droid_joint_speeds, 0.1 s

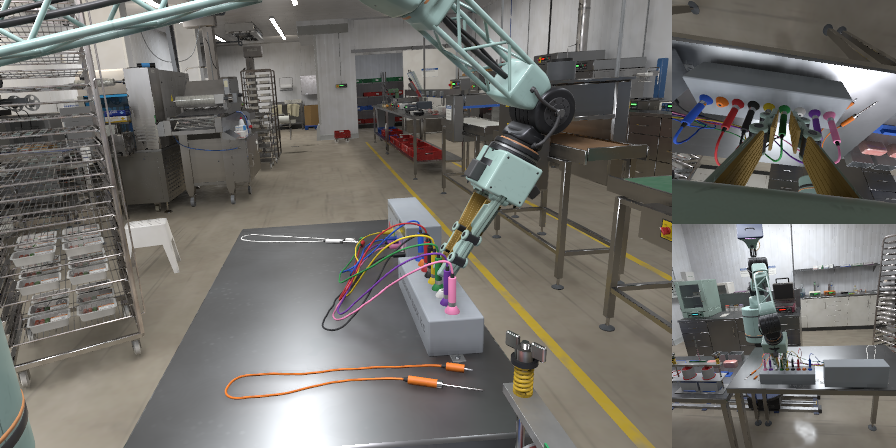R joints 71 72 55 9 82 15, 357 -807 124, -1 51 -86, -100 -1 1, 23. Torso joints 341. Base. Camera -520 -578 473, 96 -1 -27, -3 -100 -6

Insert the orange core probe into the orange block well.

[0.00, -0.04, 0.04, 0.00, 0.00, 0.00, 0.84, 0.000, 0.000, 0.000, 0.00]
